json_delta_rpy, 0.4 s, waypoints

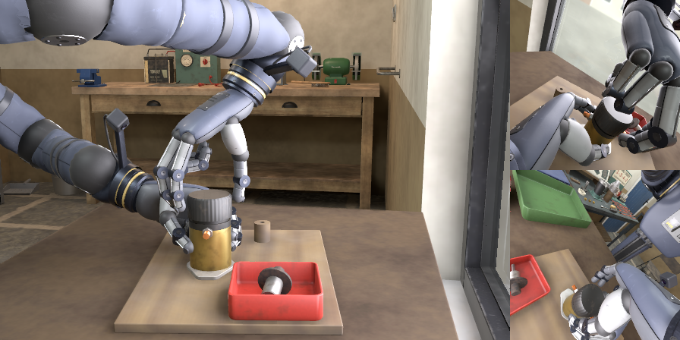R 548 -103 108, 0 0 -100, -97 -24 0, 68, tips 15 6 124, 24 88 126, 6 88 125, -10 40 66, -21 39 60. L 552 -98 47, 25 -86 -44, -96 -28 0, 44, tips 15 -13 124, 24 -72 125, 7 -73 126, -10 -43 56, -22 -42 51. Base. Camera 456 -841 294, 20 96 -20, 98 -21 -1

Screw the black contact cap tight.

{"right": {"position": {"x": 1.2, "y": -0.2, "z": -0.6}, "rotation": {"roll": -0.2, "pitch": -0.3, "yaw": 0.0}, "grip": 0.64, "thumb": {"thumb_x": 0.0, "thumb_y": 6.0, "thumb_z": 0.0}, "index": {"index_x": 0.0, "index_y": -5.0, "index_z": 0.0}, "middle": {"middle_x": 0.0, "middle_y": -6.0, "middle_z": 0.0}, "ring": {"ring_x": -0.1, "ring_y": 0.0, "ring_z": -0.3}, "little": {"little_x": 0.2, "little_y": 0.0, "little_z": 0.0}}, "left": {"position": {"x": -0.9, "y": -0.5, "z": 0.6}, "rotation": {"roll": 0.0, "pitch": 0.2, "yaw": 0.1}, "grip": 0.31, "thumb": {"thumb_x": 3.5, "thumb_y": -34.1, "thumb_z": -9.0}, "index": {"index_x": -1.9, "index_y": 15.9, "index_z": -4.0}, "middle": {"middle_x": -0.8, "middle_y": 17.8, "middle_z": -6.7}, "ring": {"ring_x": -0.2, "ring_y": 0.6, "ring_z": -0.1}, "little": {"little_x": 0.5, "little_y": 0.5, "little_z": 0.3}}, "base": {"forward": 0.3, "left": 0.0, "turn_left": 0.0}}
